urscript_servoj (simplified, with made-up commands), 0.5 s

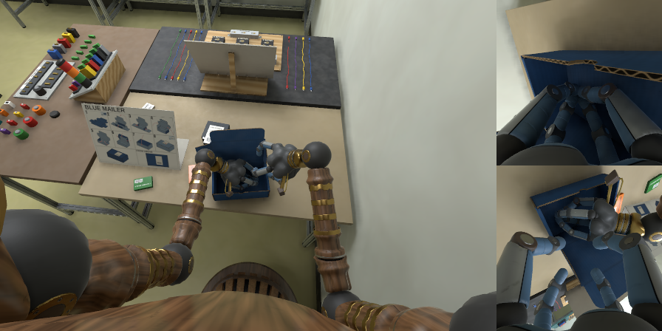R joints -20 -2 4 117 24 -87 -25, 567 16 226, 30 50 -81, 61 56 57, 74, tips 0 -47 179, 47 0 179, 0 47 179, -47 0 179. L joints -29 4 34 79 43 -81 -48, 582 63 24, 10 -69 -71, -77 40 -50, 0, tips 0 8 177, 11 0 180, 2 -10 180, -9 -2 179. Torso joints 571. Base. Camera 100 10 1019, 49 8 -87, 16 -99 0
right: servoj([-0.3492, -0.0375, 0.0651, 2.0436, 0.4112, -1.5250, -0.4279])
right: rq_move(158)
right: set_thumb([0.000, -0.047, 0.179])
right: set_index([0.047, 0.000, 0.179])
right: set_middle([0.000, 0.047, 0.179])
right: set_ring([-0.047, 0.000, 0.179])
left: servoj([-0.5137, 0.0708, 0.5980, 1.3742, 0.7435, -1.4222, -0.8455])
left: rq_move(255)
left: set_thumb([0.000, 0.008, 0.177])
left: set_index([0.011, 0.000, 0.180])
left: set_middle([0.002, -0.010, 0.180])
left: set_ring([-0.009, -0.002, 0.179])
set_torso([0.571])
set_base([0.000, 0.000, 0.0000])

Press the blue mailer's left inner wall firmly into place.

right: servoj([-0.4481, 0.1300, -0.0421, 1.9163, 0.1578, -1.8331, -0.3801])
right: set_thumb([0.000, -0.046, 0.179])
right: set_index([0.048, 0.000, 0.179])
right: set_middle([-0.001, 0.047, 0.179])
left: servoj([-0.5002, 0.0009, 0.5832, 1.6798, 0.5172, -1.5948, -0.6058])
left: rq_move(212)
left: set_thumb([0.000, 0.026, 0.179])
left: set_index([0.027, 0.000, 0.179])
left: set_middle([0.000, -0.026, 0.179])
left: set_ring([-0.027, 0.000, 0.179])
set_base([0.000, 0.000, 0.0004])
